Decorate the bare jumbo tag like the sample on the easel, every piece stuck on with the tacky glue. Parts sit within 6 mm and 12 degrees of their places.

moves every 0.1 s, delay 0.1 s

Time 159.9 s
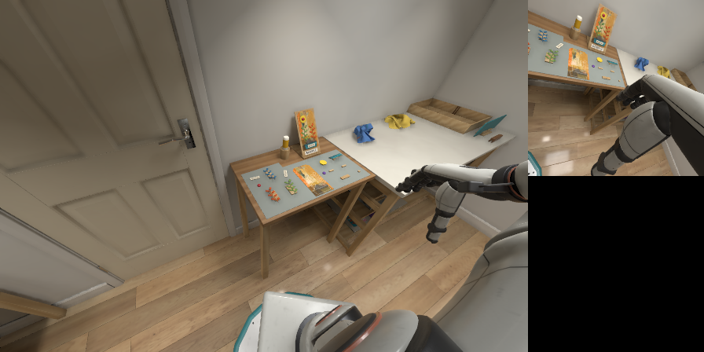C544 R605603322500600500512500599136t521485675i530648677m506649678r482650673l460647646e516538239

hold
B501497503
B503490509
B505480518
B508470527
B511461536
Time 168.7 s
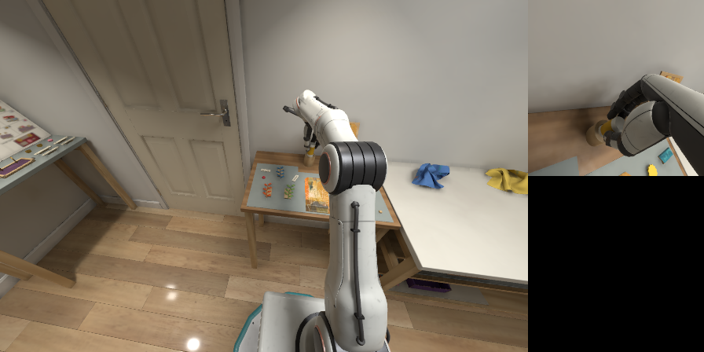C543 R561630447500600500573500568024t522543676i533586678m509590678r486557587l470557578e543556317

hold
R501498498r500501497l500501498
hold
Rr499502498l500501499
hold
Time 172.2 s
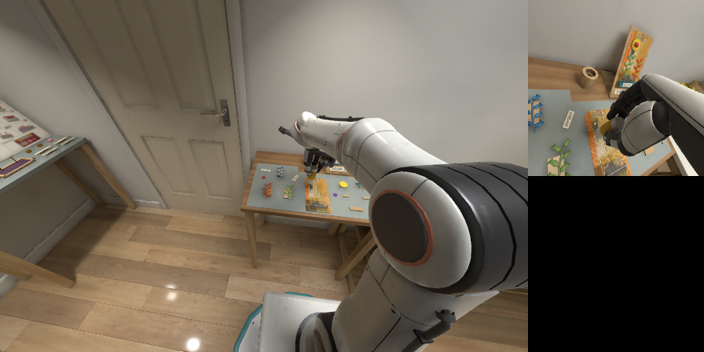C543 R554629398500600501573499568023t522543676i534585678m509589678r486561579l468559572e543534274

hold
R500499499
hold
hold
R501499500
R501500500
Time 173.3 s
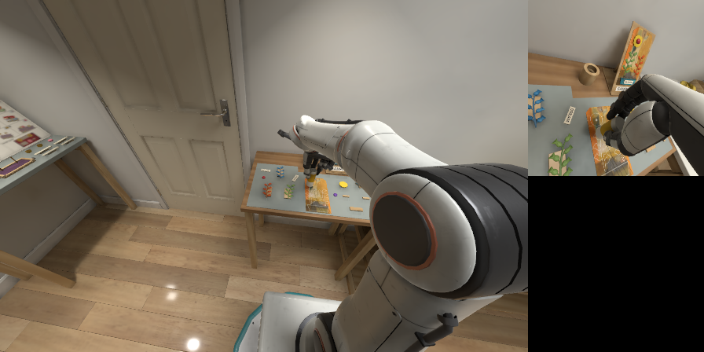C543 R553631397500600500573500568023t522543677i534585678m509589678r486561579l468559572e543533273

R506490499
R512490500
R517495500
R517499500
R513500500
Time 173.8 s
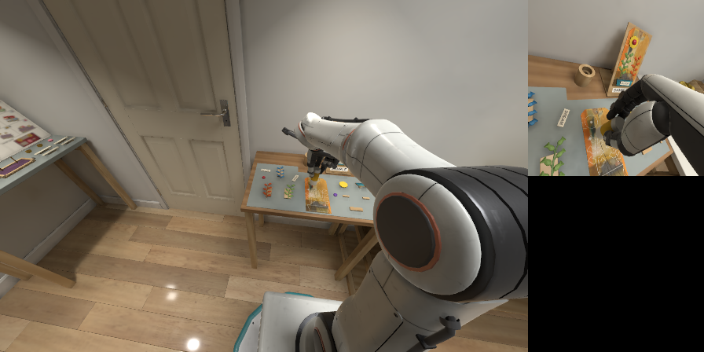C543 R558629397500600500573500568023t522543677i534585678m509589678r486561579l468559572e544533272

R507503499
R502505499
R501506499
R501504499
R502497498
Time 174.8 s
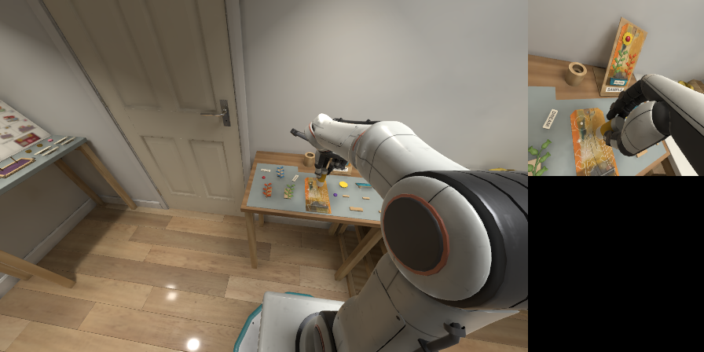C543 R564629396500600501573500568023t522543677i534585678m509589678r486561579l468559572e545533270

R500506499
R499505499
R498497497
R496489494
R490489487
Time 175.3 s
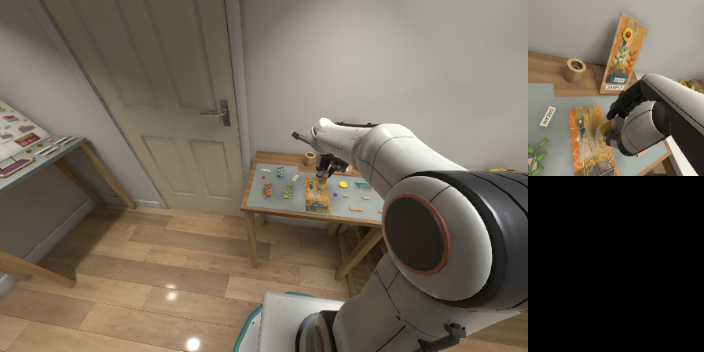C543 R566631394500600500573500568023t522543677i534585678m509589678r486561579l468559572e545533270

R484495480
R483499479
R488501484
R494504492
R499506497
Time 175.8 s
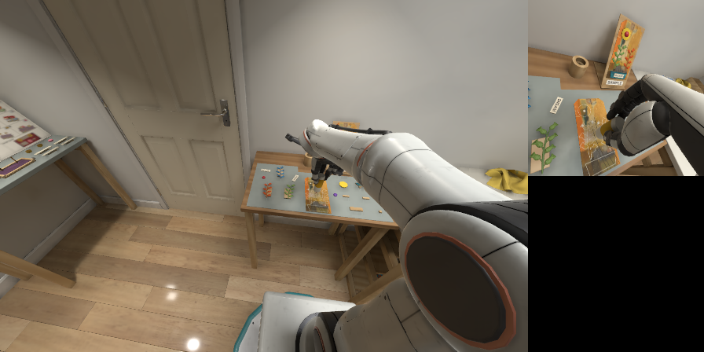C543 R559629386501600501573499568023t522543677i534585678m509589678r486561579l468559572e544532261

R500506500
R500504499
R500497497
R501490492t500509497i499498499m500494497
R502490477
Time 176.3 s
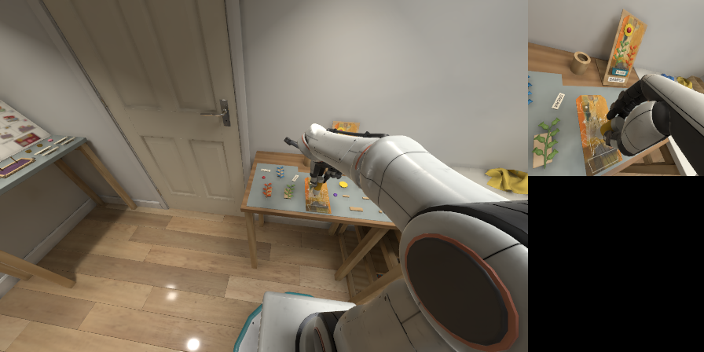C543 R558631385500600500573500568023t522543677i534585678m509589678r486561579l468559572e544532261

R502495463
R502499463
R501501472
R501504485
R501506495
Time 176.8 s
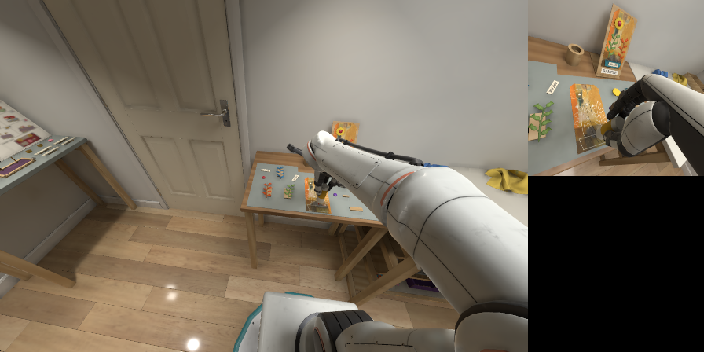C543 R559629370500600501573499568023t522543676i534585678m509589678r486561579l468559572e546533245

R501507500
R501505501
R502497502
R505489505
R515490516
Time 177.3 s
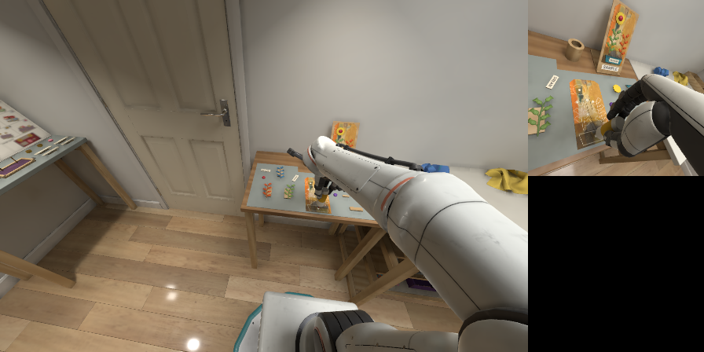C543 R560631369500600500573500568023t522543676i534585678m509589678r486561579l468559572e545533245

R526496526
R530500531
R527501528
R517504517
R506505505
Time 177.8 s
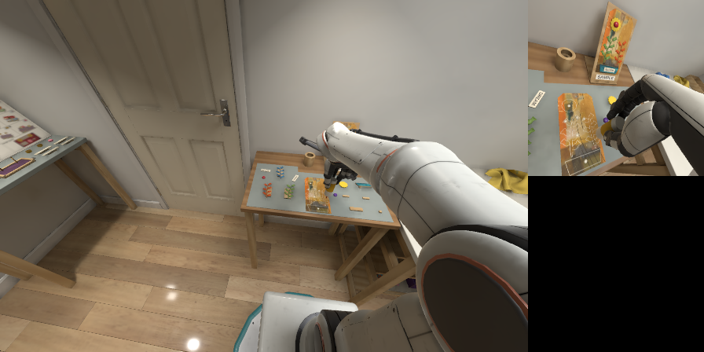C543 R571629382500600499573501568023t522543676i534585678m509589678r486561579l468559572e545532258

R500505499
R500504499
R500497502
R500490506
R500490517
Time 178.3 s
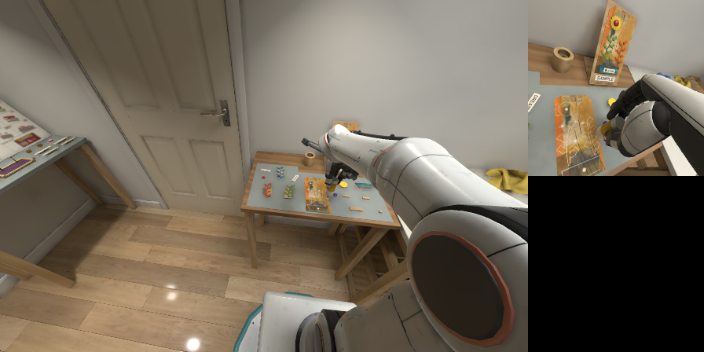C543 R573632384500600500573500568023t522543676i534585678m509589678r486561579l468559572e545532260

R501496527
R501500526
R501501519
R501503510
R501505503
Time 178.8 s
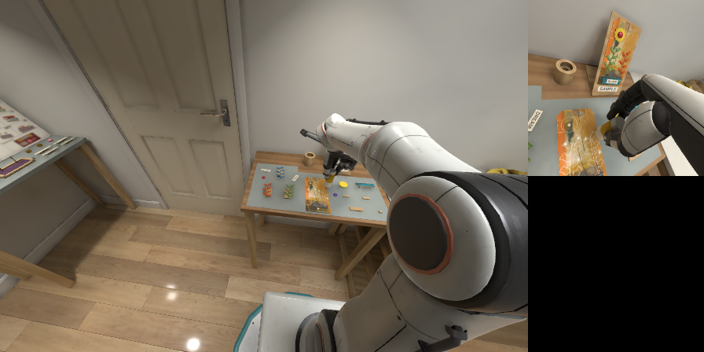C543 R573629395500600500573500568023t522543676i534585678m509589678r486561579l468559572e546533271

R500505499
R500503499
R502495500
R507486501t499508498
R517483504
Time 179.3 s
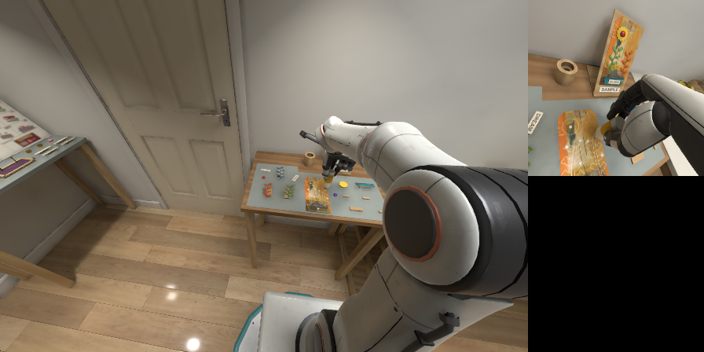C543 R573631396500600500573500568023t522543676i534585678m509589678r486561579l468559572e546533272

R528488507
R537494510
R542498512
R538501510
R530502508
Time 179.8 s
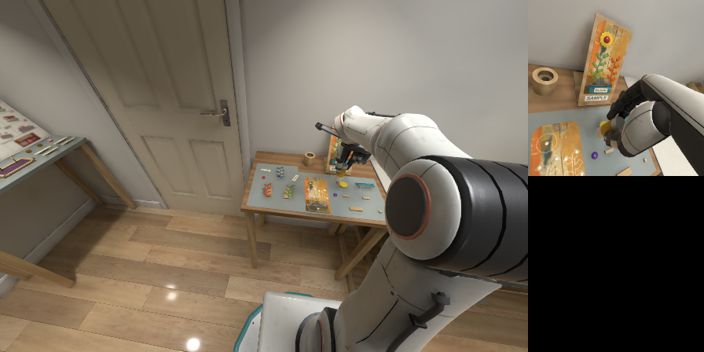C543 R588626401500600500573500568023t522543676i534585678m509589678r486561579l468559572e549534277

R517501504
hold
hold
R499498499501500499500
hold
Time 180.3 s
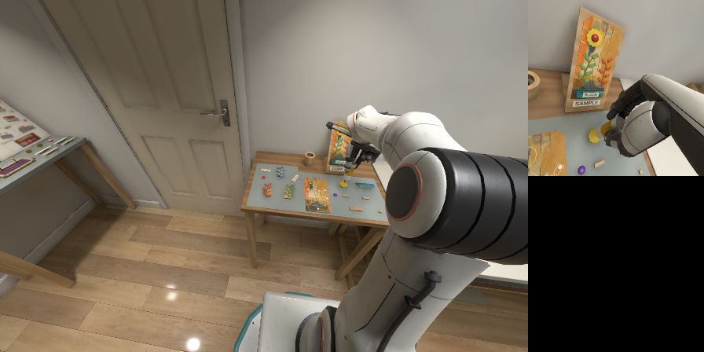C543 R597627404500600500573500568023t522543676i534585678m509590678r486561579l468559572e551535281

R500500499
R500502499
R500505499
R500506499
R500505499
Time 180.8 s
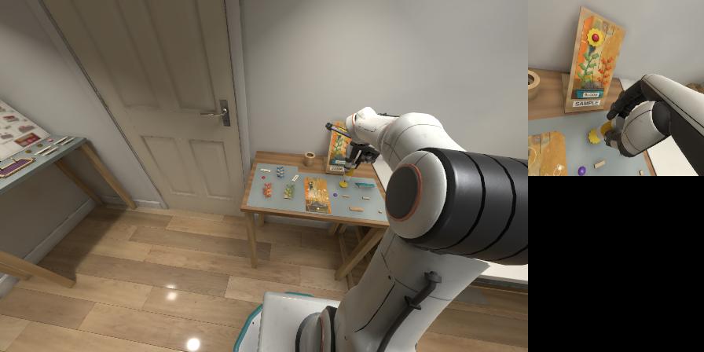C543 R597628404500600501573499568023t522543676i534585678m509590678r486561579l468559572e551536281

R502496499
R507488499
R519488499
R531495498
R542498499
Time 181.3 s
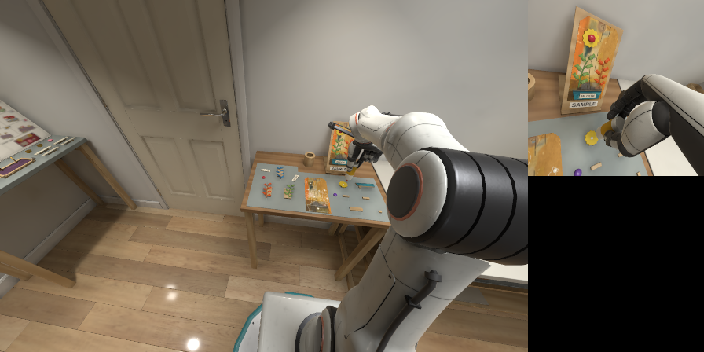C543 R600626404501600501573499568023t522543676i534585678m509590678r486561579l468559572e552536281

R545499499
R542501499
R532503498
R518505499
R505506499
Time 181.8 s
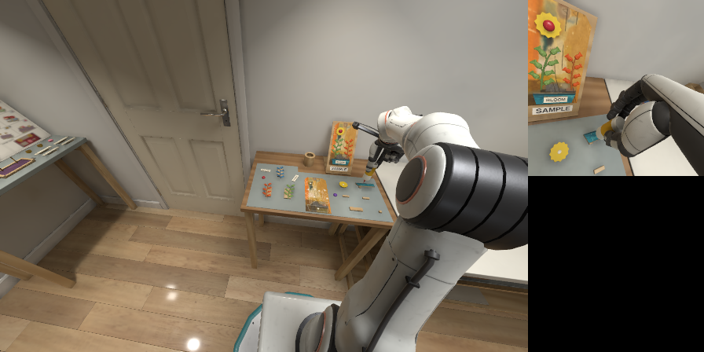C543 R622627404499600501573500568023t522543676i534585678m509590678r486561579l468559572e559538286

R499506499
R499503499
R499496499
R498488500
R491485504
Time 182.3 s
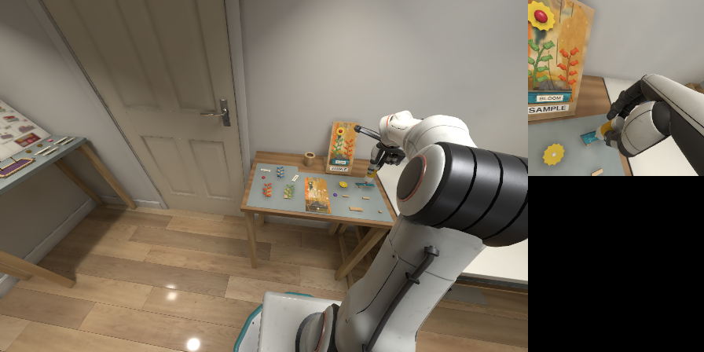C543 R623629404500600501573499568023t522543676i534585678m509590678r486561579l468559572e559539287

R481488509
R469490517
R459489523
R453488525
R452488525
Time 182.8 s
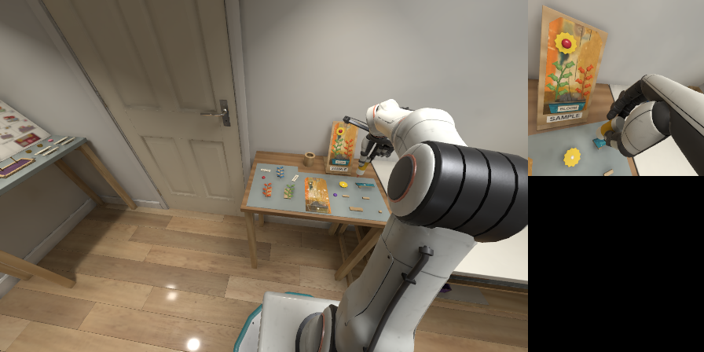C543 R611623411500600501573499568023t522543676i534585678m509590678r486561579l468559572e556539288

R453488525t501508498m500493497
R453489526
R453488526
R454488525
R455487526
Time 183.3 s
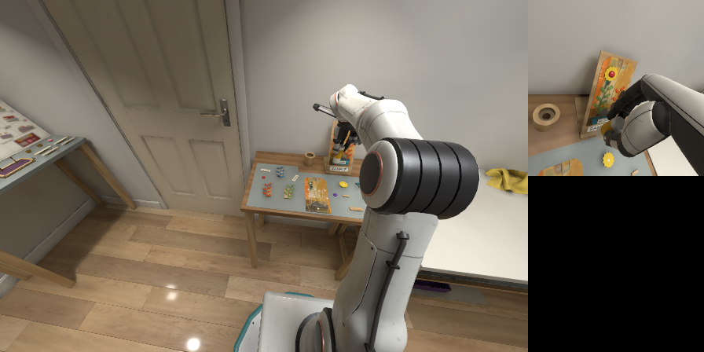C543 R585617425501600501574499568023t522543676i534585678m509589677r486561579l468559572e550541296

R456488528
R462490533
R471493535
R482500528
R492506516
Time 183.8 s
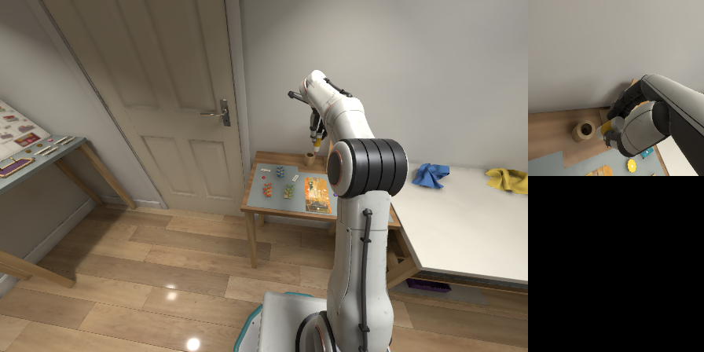C543 R563612442501600500574499568023t522543676i534585678m509589677r486561579l468559572e544551312

R498505507
hold
hold
hold
R502505500
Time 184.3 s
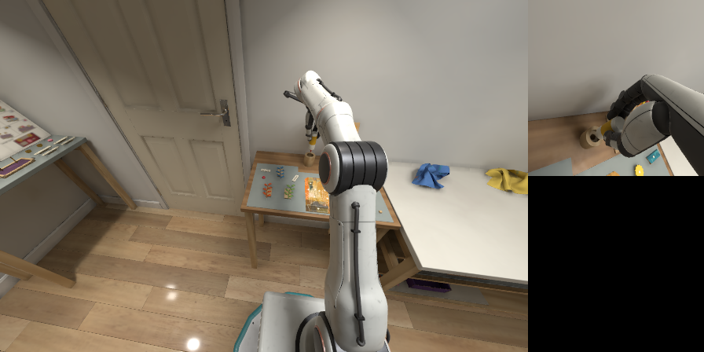C543 R560614446500600501573499568023t522543676i534585678m509589677r486561579l468559572e543555316

R502512500
R502520500
R501522499
R501521499
R500516499
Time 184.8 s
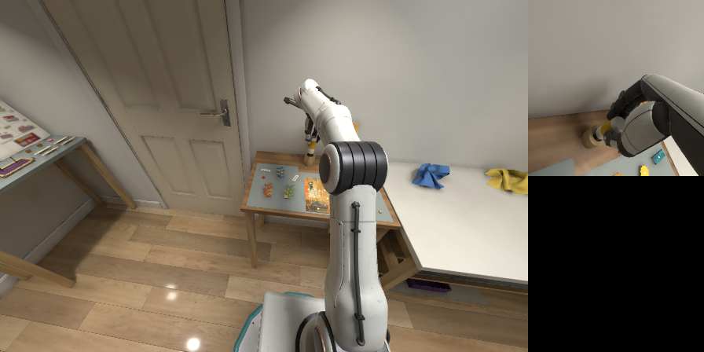C543 R561622447500600501573499568023t522543676i534585678m509589677r486561579l468559572e543555316

R500509499
R500502499
Rt499509498i500498500
hold
R501500499
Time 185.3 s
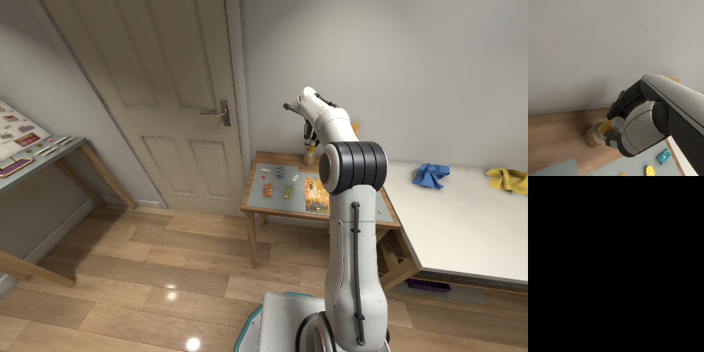C543 R561627447500600501573499568023t522543676i534585678m509589677r486561579l468559572e543555316

R501503499
R501507499t500507499i499499500m500495498
R500505499t500502500i500499500m500498500
Rt500499500i500501500m500501500
Rm500501500
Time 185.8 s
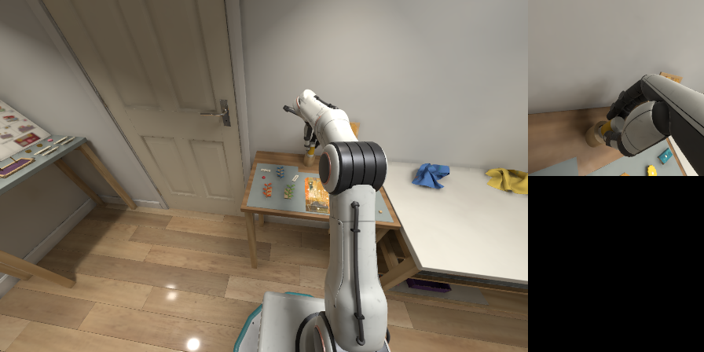C543 R561629447500600501573499568024t522542676i534585678m509590678r486561579l468559572e543556317

Rt500498500i500502500m500502500
Rt500498500i500503500m500502500
Rt500495500i500508500m500505500r500499502l500499502
Rt500492500i500513500m500508500
Rt500495500r500497508l501497507
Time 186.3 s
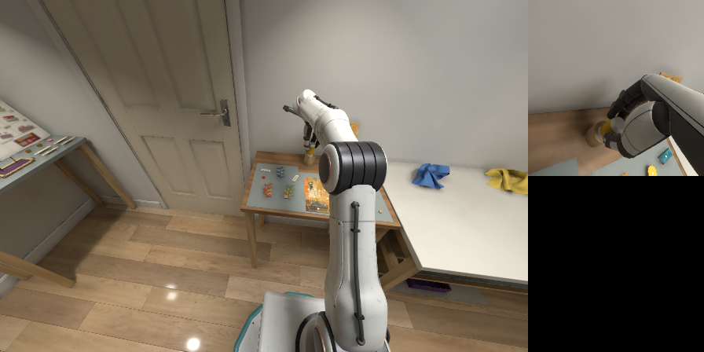C543 R561629447500600501573499568030t522539676i534588678m509593678r486561579l468559572e543556317

Rr500498506l501499504
Rl501498507
Rr500500503l501499506
R501497499
R501488499r500500503
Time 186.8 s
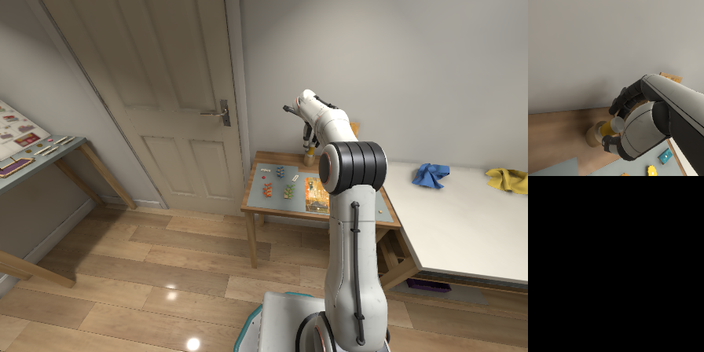C543 R561629447500600501573499568046t521533676i534600678m509600678r486558588l469555582e543556317

R501478499r500500503
R500469498r500500503l501500501
R502467497500501500500
R508475489500504500500r500499502
R517488478499508500500
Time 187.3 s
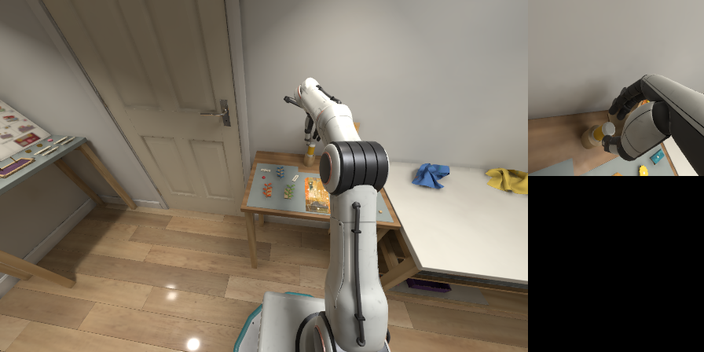C543 R561617446500600501574499568046t522533676i534600678m509600678r486558593l470555585e543555316

R525500468500512500500
R530507461500515500500
R529511460499515500500
R527511464499514500500
R521508473499510500500
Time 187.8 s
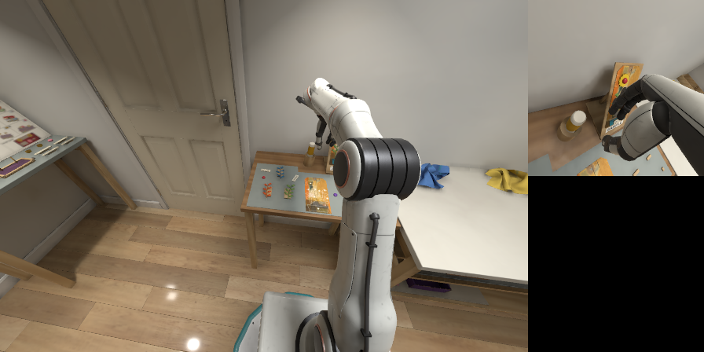C543 R573617432500600501585499552046t522533676i534600678m509600678r486557594l470555585e546546305

R515505481499507500500
R507503490
hold
hold
hold
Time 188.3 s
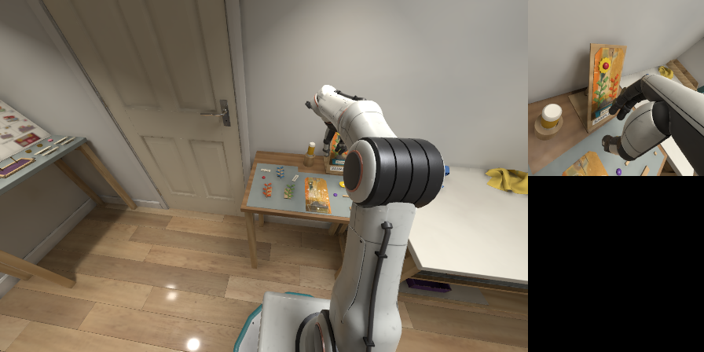C543 R581620422500600501592500540046t522533676i534600678m509600678r486557594l470555585e547544301

hold
Rt500494501i499507501m499495497
Rt499480503i495521503m498476481
Rt500467502i495537501m499467457
Rt501465499i492533498m501472440
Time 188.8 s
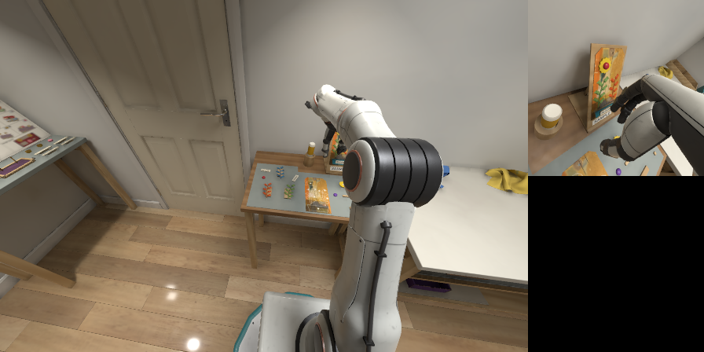C543 R581620422500600501592500540054t521525678i532611680m508589671r486557594l470555585e547544301

Rt501473496i492522495
Rt500485496i494510496m501497480
Ri497505498m500500492
Rm500501495
hold
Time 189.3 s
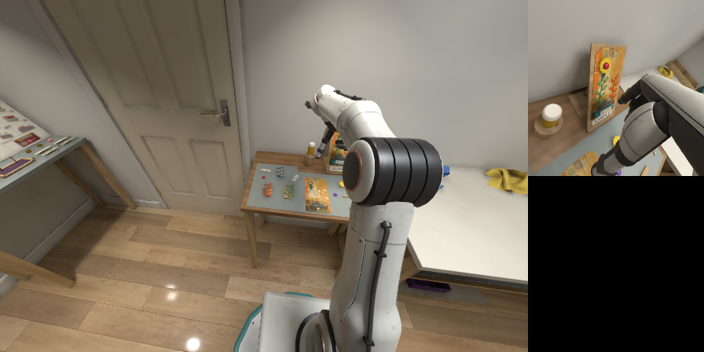C543 R581620422500600501592500540097t522485675i522644678m509562608r486557594l470555585e547544301

R501499498500501500500t500508502i500497501m500500499
R505501493500503500500t500514502i500491501
R511503486500505500500t500517501i500488501
R519506476500509500500t500512500i500489500
R524508468500512500500t500510500i500490500
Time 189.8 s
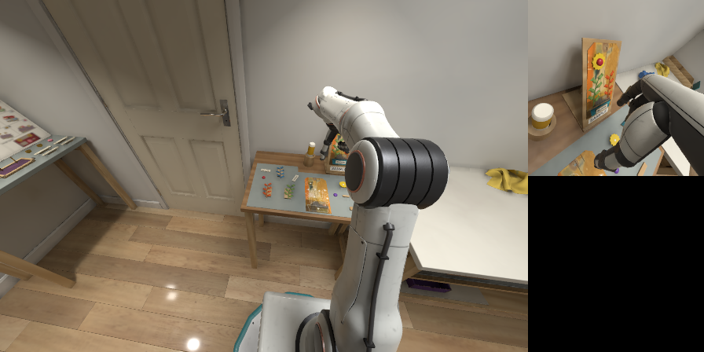C543 R583621420500600500593500536079t522499677i522636678m509562606r486557594l470555585e548543300

R525509466500513500500t500512500i500489500
R524508468500512500500t500512500i500490500
R519507475499510500500t500510500i500490500
R513505482499507500500t500508496i500489497
R507502491t500509489i500489490
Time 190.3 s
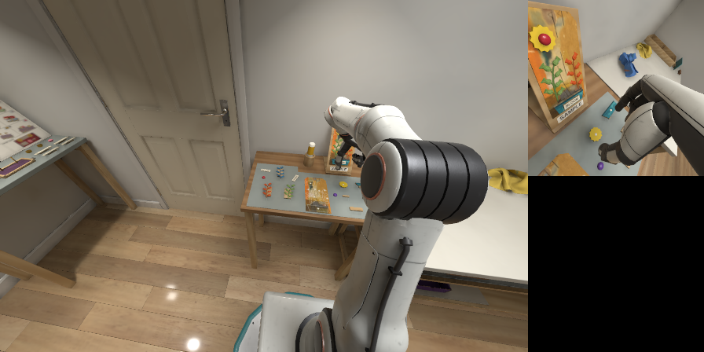C543 R595626404500600501599500515052t522517677i522619678m509562606r486557594l470555585e550540293

Rt501510483i501489482
R500499499t500505489i502490483
Rt501504490i501497491
Rt501505494i499501501
R500503499t501504495i500499499e500504501
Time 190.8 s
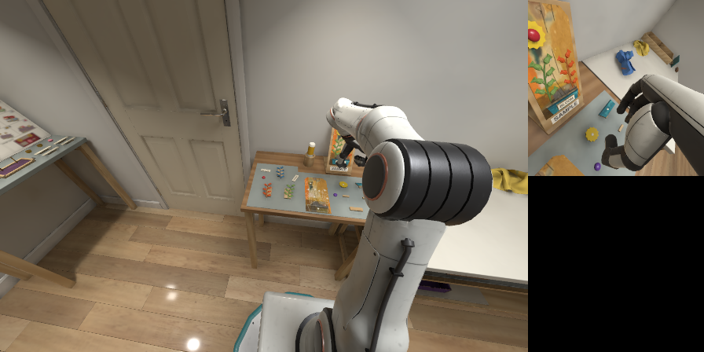C543 R597626402500600501599500513030t523531658i523601658m509562606r486557594l470555585e550540292

R500510499t501502498e500511501
R500517499t500500499e500518501
R500523499e500522501
R500526499e500523502
R500524499e500522501
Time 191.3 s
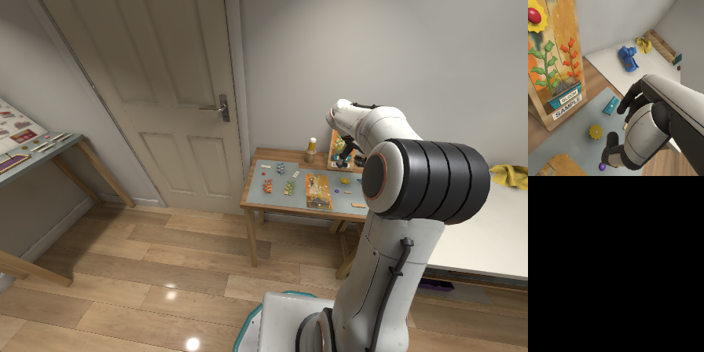C544 R595635396500600500599500512026t524534654i523600657m509562606r486557594l470555585e548545287

R500521499e500521501
R500518498e500521500
R500518499e500521500
R500519499e500521500
R500517499e500521500
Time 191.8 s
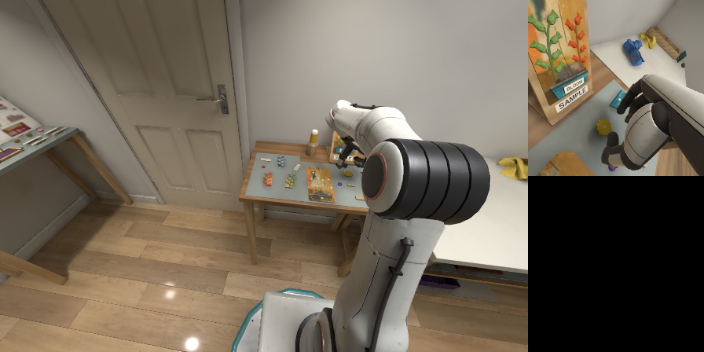C543 R596626407500600500599500513026t524534654i523600657m509562606r486557594l470555585e549536298

R500512499e500519499
hold
hold
hold
hold
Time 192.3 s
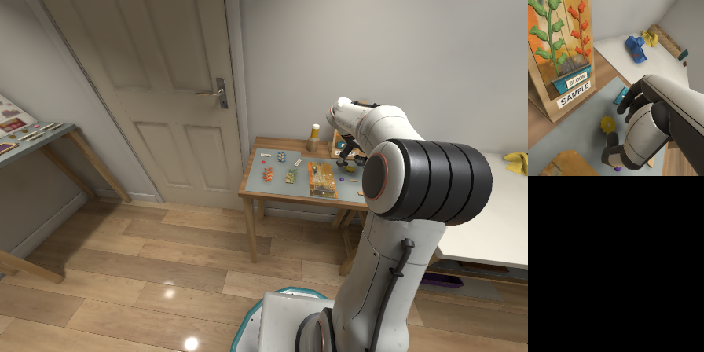C543 R594625397500600501599500512026t524534654i523600657m509562606r486557594l470555585e547538287

hold
R501507501499499499500
R502514503499498499500
R501517502
R501513500
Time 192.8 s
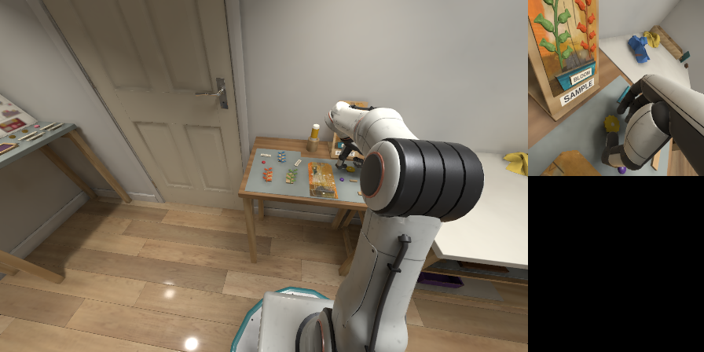C543 R595629398501600499599499514026t524534654i523600657m509562606r486557594l470555585e548539289

R500507499
hold
hold
R500499500t500504501i500497500
Rt501506501i501491500
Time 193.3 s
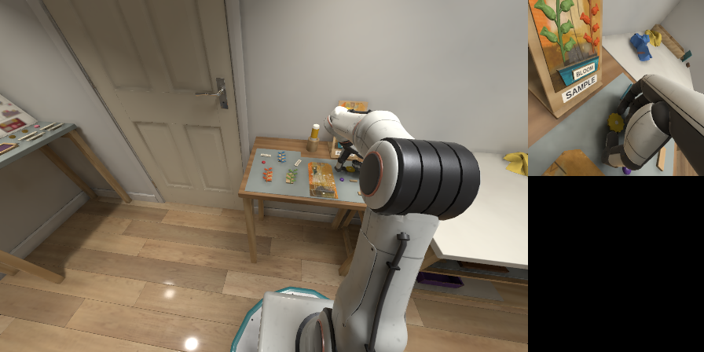C543 R595632398501600500599499514026t524534654i523600657m509562606r486557594l470555585e548540290

Ri501493500
Rt501503500i501494500
Rt499500499i500499499m500500499r500500499l500500499
Rt500502498i501497498m500500496r500500496l500500496
Rm500499495r500500496l501500496
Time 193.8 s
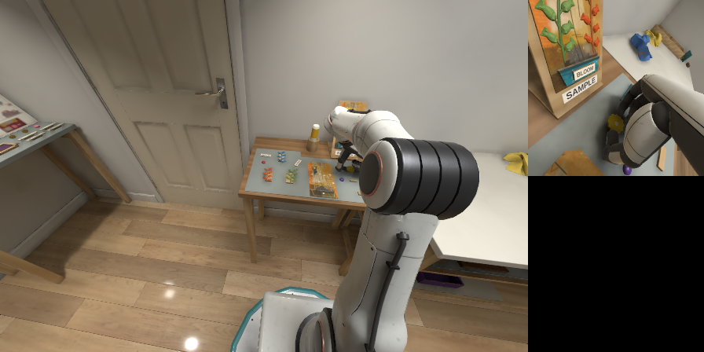C543 R595632398501600500599499514019t524537655i524594657m509562605r486557593l470555584e548540290

Rt500504499i500496499m500500495r500500496l501501496
Ri500496499m500500495r500500496l501501496
Rm500500496r500500496
Rt501504499m500500496r500501496l500501497
R500498499m500500496r499501497l500501497
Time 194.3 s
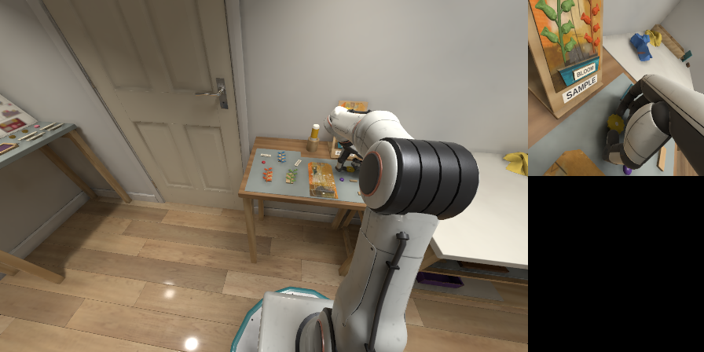C543 R595632398501600500599499514018t524538655i524593657m509561597r486557586l470556578e548540290

R500493499
R499487499m500501497r499502498l500501498
R494486500
R487488501
R474490503m500501499r500502499
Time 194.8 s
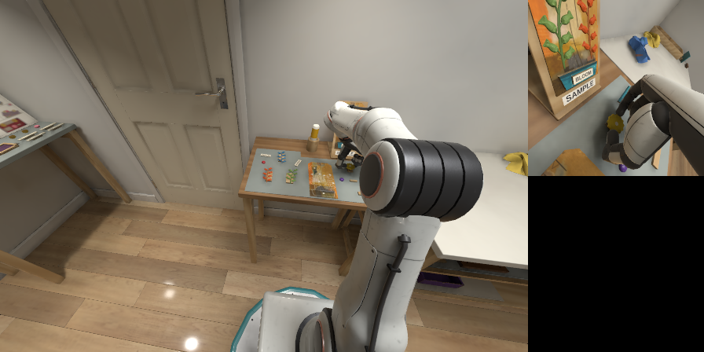C543 R593628398501600500599499514019t524538655i524593657m509563592r486559582l469558574e547539289

R462492504500501500500
R453496505500502500500
R450499505
R451503505500501501500
R455506505500502501500
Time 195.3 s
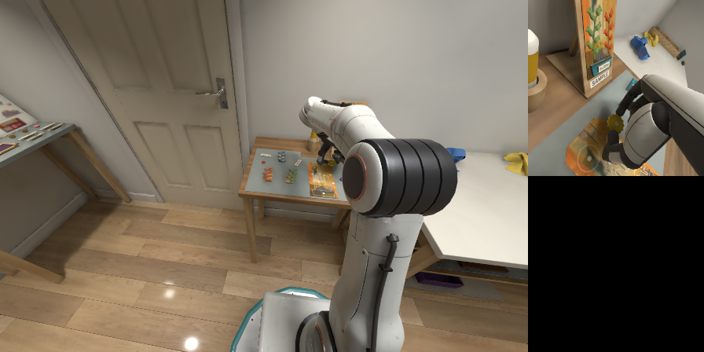C543 R571625401502600500599498512019t524538655i524593657m509563591r486560582l469558574e542540290

R465507504
R477506502
R489503500
R497500500
hold
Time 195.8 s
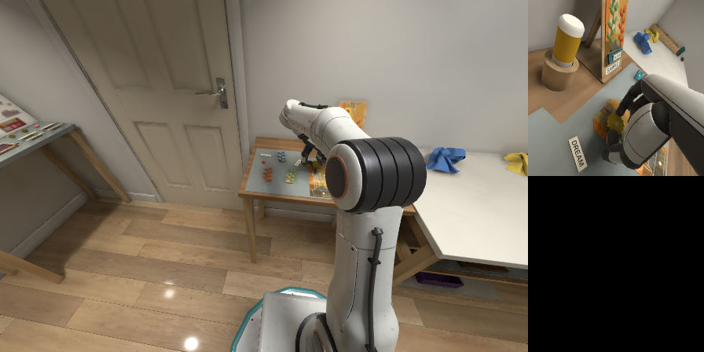C543 R557628402502600500599498511019t524538655i524593657m509563591r486560582l469558574e537542293

R501500499
hold
R501505498500500501500
R501511497500499501500
R501513498
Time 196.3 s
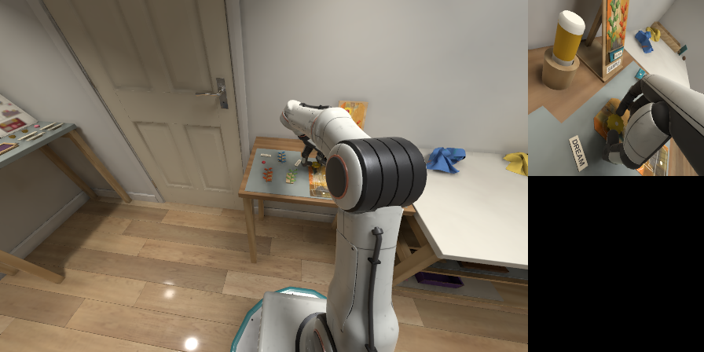C543 R557630402500600500599500511019t524538655i524593657m509563591r486560582l469558574e537542293

R500510498
R500505499
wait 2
R500502499
R500501499t500503499i500498500
Rt500501500i500499500
Rt500499500i500501500
Rt500499500
Rt500498500i500502500
Rt500497500i500503500
